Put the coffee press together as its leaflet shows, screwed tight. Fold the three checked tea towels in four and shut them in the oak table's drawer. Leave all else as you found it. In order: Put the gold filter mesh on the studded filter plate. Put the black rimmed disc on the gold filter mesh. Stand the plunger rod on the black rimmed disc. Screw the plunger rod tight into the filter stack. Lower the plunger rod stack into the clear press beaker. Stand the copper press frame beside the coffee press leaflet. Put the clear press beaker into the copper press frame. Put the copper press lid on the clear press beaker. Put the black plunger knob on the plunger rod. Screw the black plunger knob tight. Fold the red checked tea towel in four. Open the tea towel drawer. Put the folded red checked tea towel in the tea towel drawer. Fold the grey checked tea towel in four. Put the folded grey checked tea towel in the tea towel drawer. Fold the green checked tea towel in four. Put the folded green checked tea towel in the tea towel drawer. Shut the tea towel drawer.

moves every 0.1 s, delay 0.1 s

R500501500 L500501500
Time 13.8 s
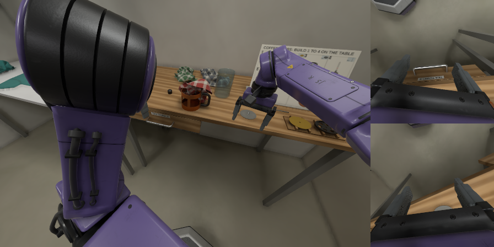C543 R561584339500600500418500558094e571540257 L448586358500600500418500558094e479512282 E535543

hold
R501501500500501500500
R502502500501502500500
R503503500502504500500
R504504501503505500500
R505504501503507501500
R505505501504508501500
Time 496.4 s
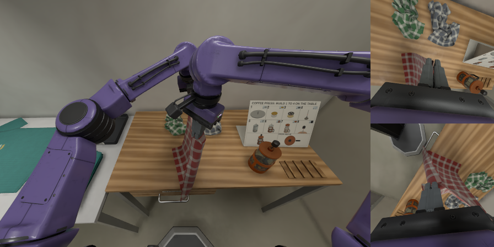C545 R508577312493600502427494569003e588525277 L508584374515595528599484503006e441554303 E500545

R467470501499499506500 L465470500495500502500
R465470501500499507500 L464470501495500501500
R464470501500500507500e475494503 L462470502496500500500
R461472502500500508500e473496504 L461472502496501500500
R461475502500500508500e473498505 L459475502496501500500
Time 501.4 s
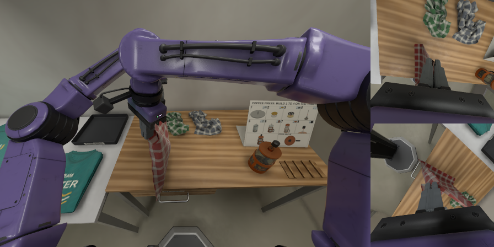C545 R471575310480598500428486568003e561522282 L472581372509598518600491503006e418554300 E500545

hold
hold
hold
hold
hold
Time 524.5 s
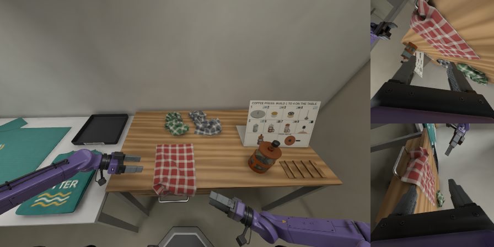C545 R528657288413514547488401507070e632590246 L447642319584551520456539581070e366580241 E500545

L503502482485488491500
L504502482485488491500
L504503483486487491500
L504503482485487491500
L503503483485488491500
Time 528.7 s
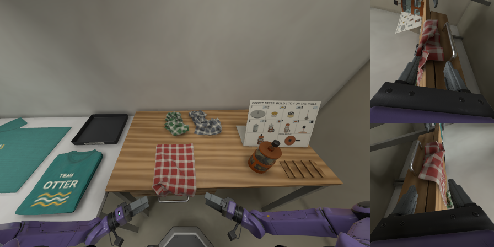C545 R525674292413519546483402509070e626599258 L454677289584516553486599491056e369594250 E500545

R505473500497499494500 L508524491503499496500
R505470501497499493500 L508526491503498495500
R505469501497499493500 L508526490504499494500
R504471502496498493500 L508523491504498494500
R503474503497498493500 L508519492504498495500
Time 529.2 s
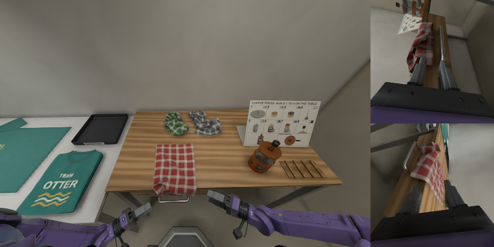C545 R527662292415529544474404513052e632589248 L457686285584508554493600495030e375606256 E500545

R502478503500496492500 L507514494503498496500
R502482504504494492500 L506509497502499497500
R502485505508491491500 L504506499
R501488506511489491500 L504504500500500499500
R500489506513488490500 L503504500
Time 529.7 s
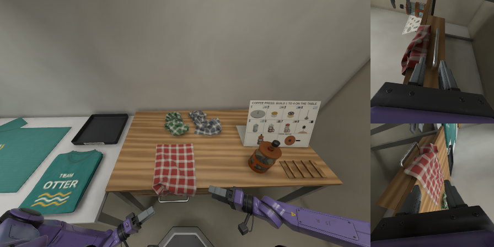C545 R529652293416538539462408510052e634583237 L460692283583501556499600500030e381615258 E500545

R499490507514487490500 L503503500
R499489508515487490500 L503503500
R499489510516486490500 L504503501
R498490512516486489500 L504504502
R498490513516485488500 L503503502
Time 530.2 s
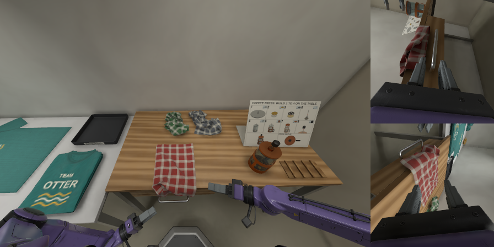C545 R528647296416543532450415482052e634582236 L461693283583500556500600500030e382616258 E500545

R497491514516486488500 L503503502
R498491515516486489500 L503503502
R497491517516486489500 L503503503
R497492517516485489500 L503502503
R496493518516485489500 L503502503
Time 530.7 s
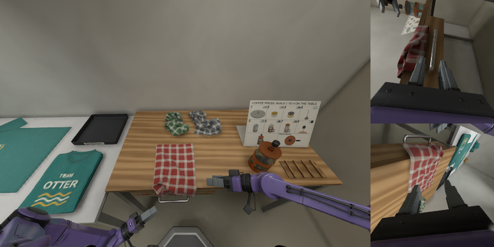C545 R527642302418551525444433452052e634582241 L463694284583500556500600500030e383617259 E500545

R496493519516485489500 L503502503
R496494519516486489500 L503502503
R496494520516486489500 L503502504
R496496520517486489500 L503502504
R495496521516485489500 L503502504
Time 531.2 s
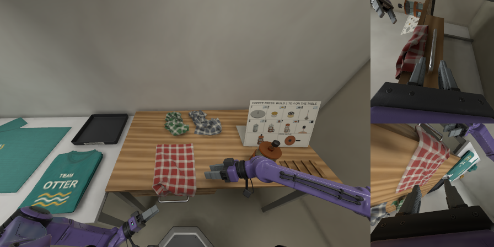C545 R526639311422559520448457426052e632583250 L464694285583500556500600500030e383618259 E500545

R495497521516485489500 L504501504
R495498521516486489500 L504501504
R495499521516486489500e491504522 L504501504
R495500521517486489500e490503522 L504501503
R495501521514487488500e489501524 L505501503
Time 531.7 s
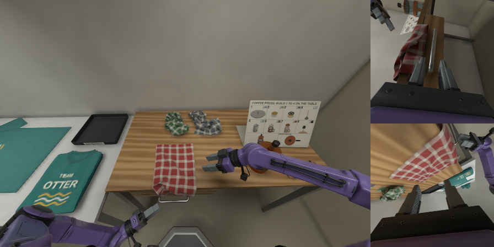C545 R524637320428567519462484409052e629583260 L466694287583500556500600500030e384619260 E500545

R496503521508489486500e487497528 L505501504
R496504521503492484500e482496533 L506501504
R496505522499493483500 L506501505
R494507523498494483500 L507501504
R494508524498494483500 L506501505
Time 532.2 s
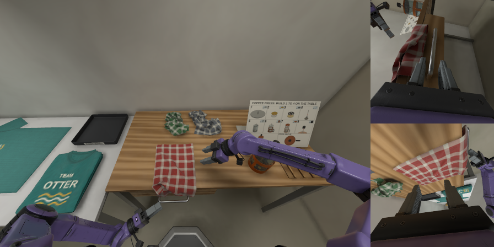C545 R521638329440578516477502403052e623583273 L468695289583500556500600500030e385619261 E500545

R493509525498494483500 L507501505
R493510525498493482500 L507501505
R493511526498493482500 L508501505
R492512527498493482500e461495532 L508501505
R492512528499494483500 L508501506
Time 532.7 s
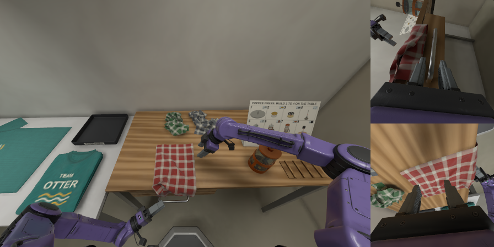C545 R519642340461592508487503401052e609579289 L471695291583500556500600500030e387620262 E500545

R491513528498494483500 L509501505
R491513528499494483500 L509500505
R491513527499494484500 L509501505
R492513524499495486500 L508501505
R493511521499496488500 L507501505
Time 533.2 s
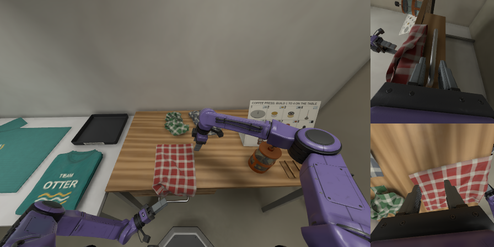C545 R515647352485599502498502400052e589577301 L475694293583500556500600500030e388621264 E500545

R495509517499497490500 L505501504
R496507512500497493500 L504501503
R497505508500498495500
hold
hold
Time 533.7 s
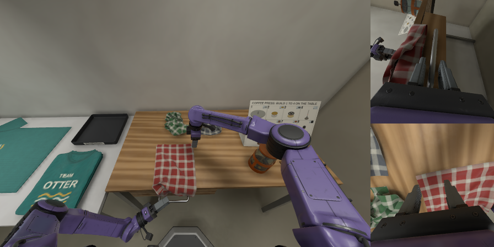C545 R513651359499600500503500400052e575577305 L477695295583500556500600500030e390622265 E500545

hold
L500500500500500500470
L500499500
hold
hold
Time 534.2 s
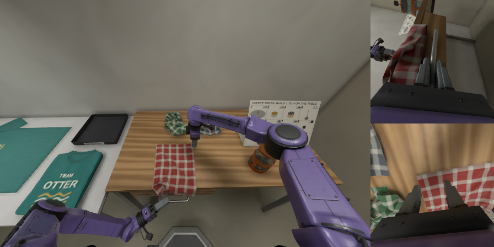C545 R512651359500600500503500400052e574577305 L477694295583500556500600500016e389622265 E500545

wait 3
L500499498
L500499495
L500499490
L500499484
L501499480
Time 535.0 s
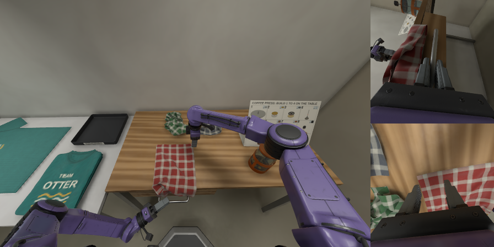C545 R512651359500600500503500400052e574577305 L477694294583500556500600500016e389622264 E500545

L501499478
L501499479
L501499479
L501499479
L501499478
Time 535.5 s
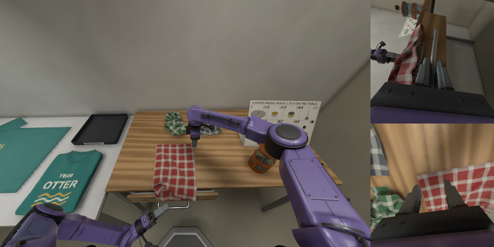C545 R513651359500600500503500400052e574577305 L478694287583500556500600500016e389623261 E500545

L501499478
L501499479
L501499483
L500499487
hold
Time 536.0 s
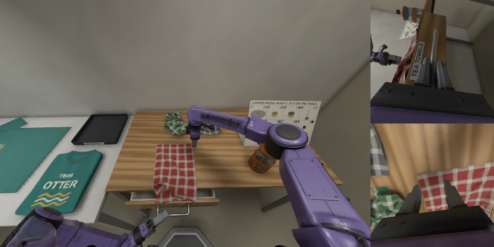C545 R513651359500600500503500400052e574577305 L478694279583500556500600500016e388624259 E500545

L500499494
hold
hold
L500499494
L500499491
L501499486
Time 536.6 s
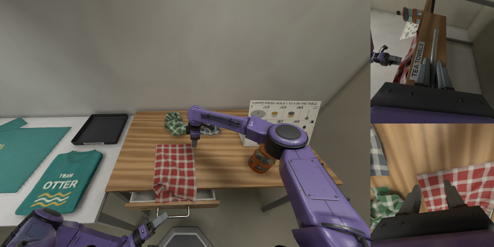C545 R512651359500600500503500400052e574577305 L478694278583500556500600500016e388624258 E500545

L501499481
L501499475
L501499472
L501499469
L501499469
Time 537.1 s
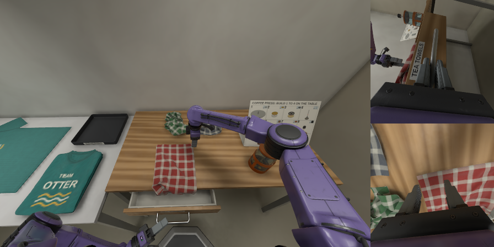C545 R513651359500600500503500400052e574577305 L478694271583500556500600500016e388625256 E500545

L501499468
L501499469
L501499468
L501499468
L501499468
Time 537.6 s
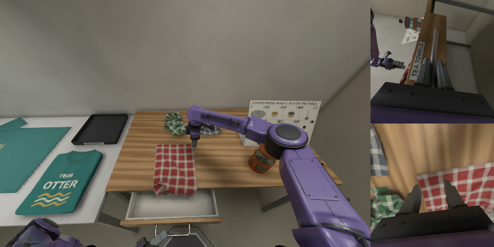C545 R512651359500600500503500400052e574577305 L478694259583500556500600500016e389627252 E500545

L501499468
L501499469
L501499469
L501499471
L501499474
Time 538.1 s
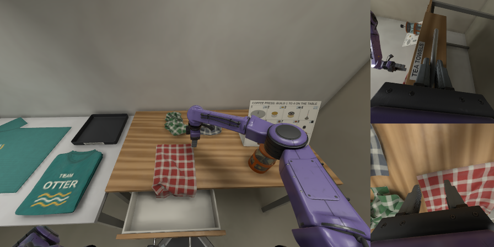C545 R512651359500600500503500400052e574577305 L478694248583500556500600500016e390630247 E500545

L500500480
L500500485
hold
L500500494
hold
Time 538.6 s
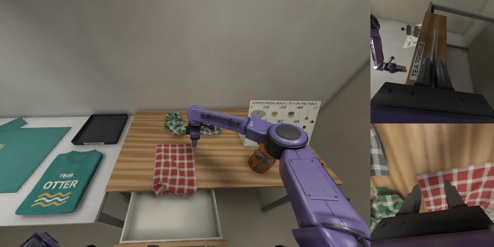C545 R512651359500600500503500400052e574577305 L479694241583500556500600500016e390631244 E500545

hold
L500500492
L500499488
L500499483
L500499481
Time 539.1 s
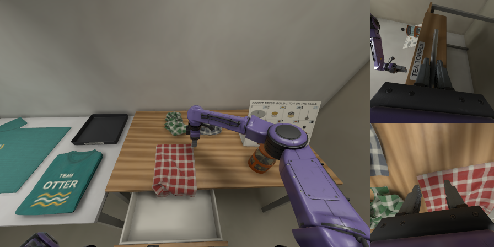C545 R512651359500600500503500400052e574577305 L479694240583500556500600500016e391631244 E500545

L500499479
L500499478
L500499480
L500499483
L500500488
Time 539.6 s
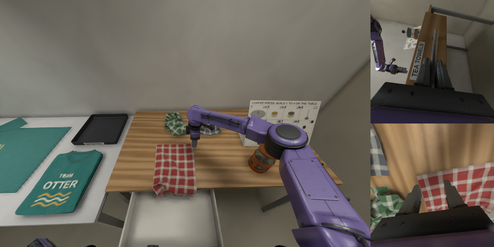C545 R512651359500600500503500400052e574577305 L479694233583500556500600500016e392633240 E500545

hold
hold
hold
E500502
E500517
E500542
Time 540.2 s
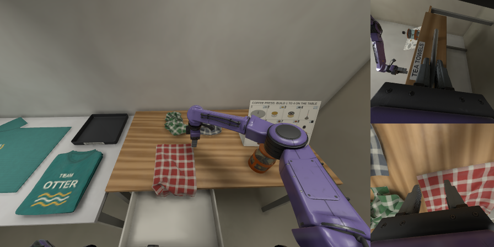C546 R512651359500600500503500400052e574577305 L479694231583500556500600500016e392633239 E500545

E500564
E500568
E500550
hold
hold
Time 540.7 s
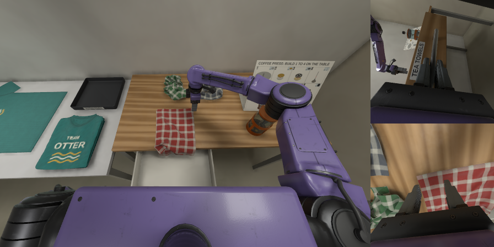C561 R513646363500600500503500400052e574572309 L479689234583500556500600500016e392628243 E500561

hold
hold
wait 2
L500500498500500500516
L499500499
L497501498
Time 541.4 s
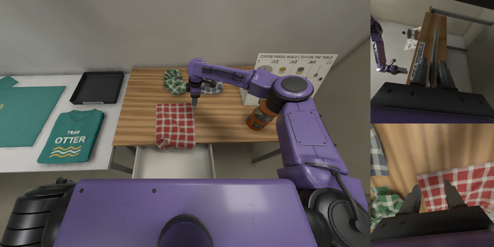C562 R513645363500600500503500400052e574572309 L479688234583500556500600500032e392628244 E500562

L494502496
L489502491
L484501486
L479501482
L476501481
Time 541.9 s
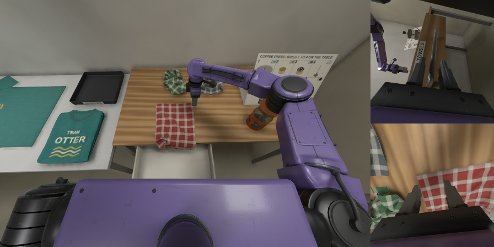C562 R513645363500600500503500400052e574572309 L475689231583500556500600500032e391627242 E500562

L476501485
L476499489500500501520
L480488495499501501500
L482475497499502502500
L484457500
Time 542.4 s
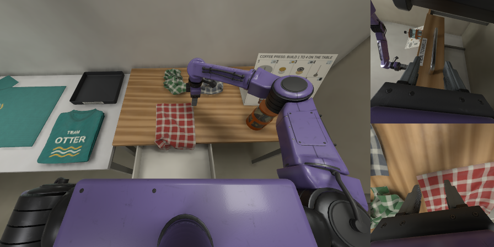C562 R513645363500600500503500400052e574572309 L465686226583501556499600499052e388624239 E500562

L484444501499502502500
L485436501
L486437502499502501500
L487448503499501501500
L486463504499501502500
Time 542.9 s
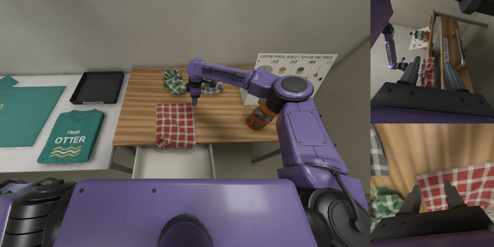C562 R513645363500600500503500400052e574572309 L458662226585505553496600497052e373604242 E500562

L487478508499501502500
L487488514499501503500
L488493522498501504500
L488496528498501504500
L490497534497501504500
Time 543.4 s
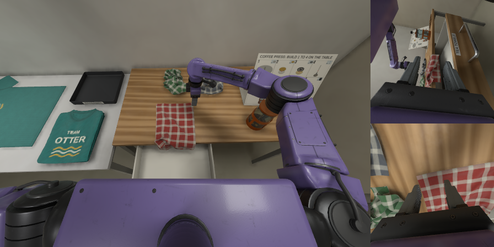C562 R513645363500600500503500400052e574572309 L453654232585511552491599494052e367584238 E500562

L491498539497501504500
L492498544497500505500
L493499547498500505500
L494499549498500505500e502479491
Re501505500 L495499550498500504500
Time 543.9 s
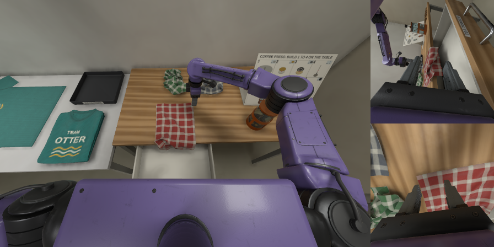C562 R513645363500600500503500400052e574572309 L449653250585519550484598491052e366568230 E500562

L496499550497500504500
L497499550497500504500
L498498548497500505500
L499498545498501505500
L499498541498501505500
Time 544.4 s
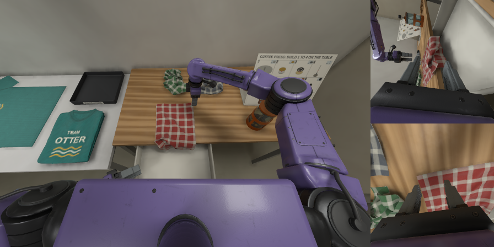C562 R513645363500600500503500400052e575573309 L448652271584526548478597487052e367564228 E500562

L500497537499501505500
L501496533504505508500
L502495529510509511500
L502494526514512513500
L502492525515513513500
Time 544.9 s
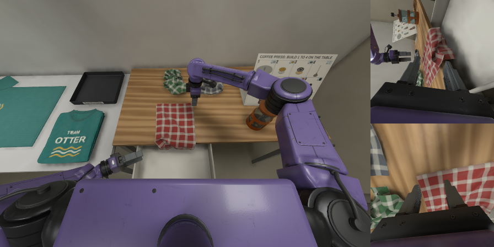C562 R513645363500600500503500400052e575573309 L448650286584533543466594494052e367564229 E500562

L502491524515513513500
L502491523515514513500
L502491523515514513500
L502490522515514513500
L501489522516513513500e500497510
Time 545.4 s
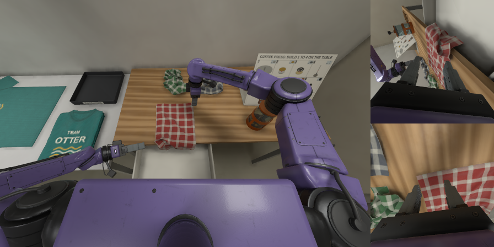C562 R513645363500600500503500400052e575573309 L449646297585541534450584523052e366564231 E500562

L501489521516513513500
L502489521515513513500
L502489521515514513500
L502489521515514513500
L502490520515514513500
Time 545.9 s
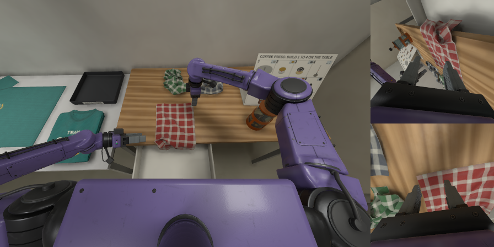C562 R513645363500600500503500400052e575573309 L450642305582549528444567549052e366563235 E500562

L502490520515513513500
L502491520515513513500
L502491521516513513500
L502492522516514513500
L503493522516514513500
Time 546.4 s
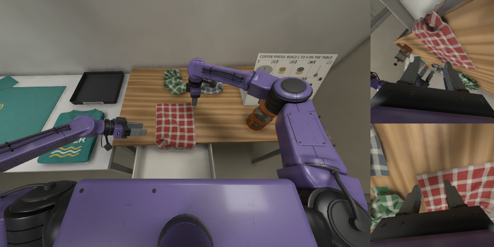C562 R513645363500600500503500400052e575573309 L450637315577560524447539575052e366566239 E500562

L503494523515514513500
L503496523515513513500
L503497524515513513500
L504499523513513513500
L504501524510512514500
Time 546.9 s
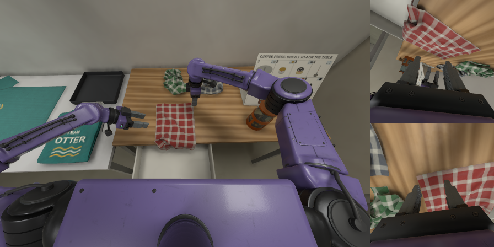C562 R513645363500600500503500400052e575573309 L452634325569568523460510591052e366574245 E500562

L504503524505510515500e508524530
L503505525501508517500e511522536
L503506525498507518500
L503507525497507519500
L503507526496507519500
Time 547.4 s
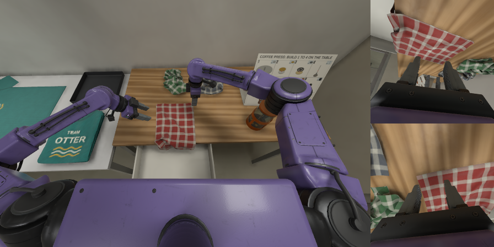C562 R513645363500600500503500400052e575573309 L453636335555582517473498596052e370585259 E500562

L503508526497507519500
L503509526497506519500
L503510527497506519500
L504511527497507518500e532507541
L504511527496507518500e534505539
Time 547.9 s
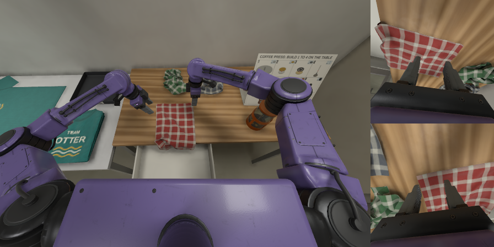C562 R513645363500600500503500400052e575573309 L454639347531595508484497599052e380590278 E500562

L504512526497507518500
L503511525497506517500
L503511522498505515500
L503509519498504513500
L502508514499503509500
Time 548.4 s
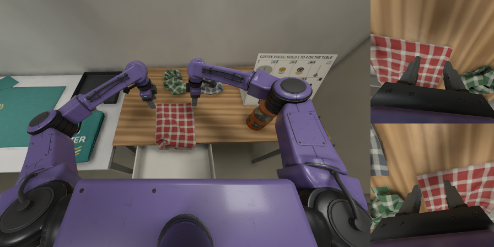C562 R513645363500600500503500400052e575573309 L456644358507600502494499600052e395591293 E500562

L501505509499503506500
L500503504
L500502501
hold
hold
R500504500500500500504 L501504500500500500504
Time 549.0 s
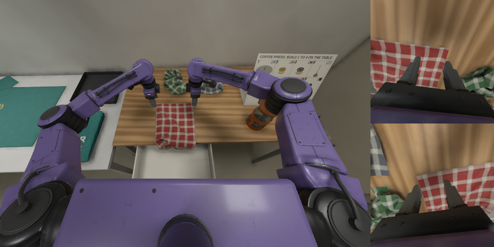C562 R513645363500600500503500400052e575573309 L456645361500600500497500600052e401590298 E500562

R500507500 L501507501
R499512501 L502512501e504508500
R498517502 L503517502e505509500
R498522502 L504522502e507512500
R498525502 L505525503e508511501
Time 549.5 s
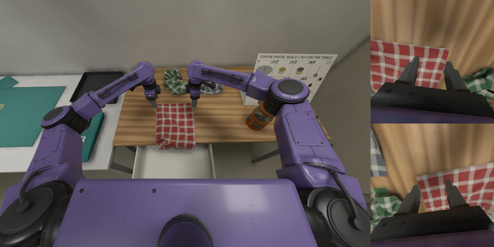C562 R512649363500600500503500400056e574575309 L457648361500600500497500600056e402592298 E500562

R497527502 L505527502e508512500
R497527503 L505527502e509512501
R497527502 L504528502e509512500
R498526502 L504527503e510511501
R498525502 L505525503500499500500e510510501
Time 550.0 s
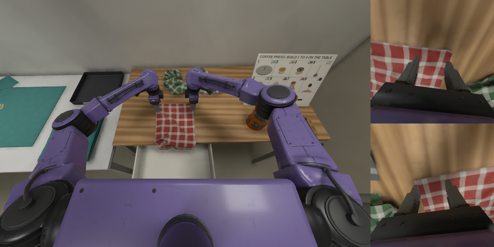C562 R511660364500600500503500400056e570581309 L459659363500600500497500600056e406597298 E500562

R498522502 L504522502
R498517502 L503517501
R499512501 L501512501
hold
L501503500
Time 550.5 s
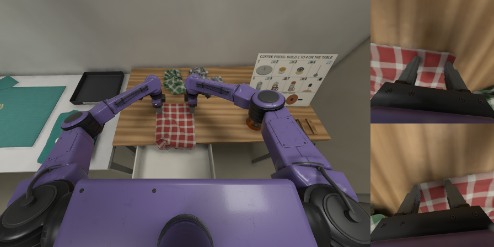C562 R510668365500600500503500400056e566586309 L460668363500600500496500600056e409600298 E500562

hold
hold
hold
R500503500 L500503500
R500504501500500500492 L500504500500500500492
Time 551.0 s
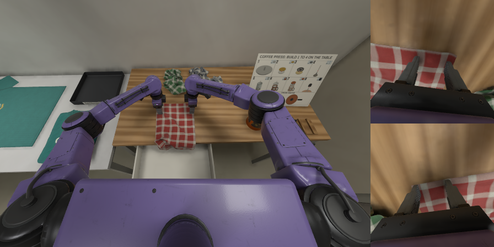C562 R510668365500600500503500400056e566586309 L460668364500600500496500600056e409600299 E500562

L500504501
hold
hold
hold
R500503501499500500492 L500504501500500500492
L500504502
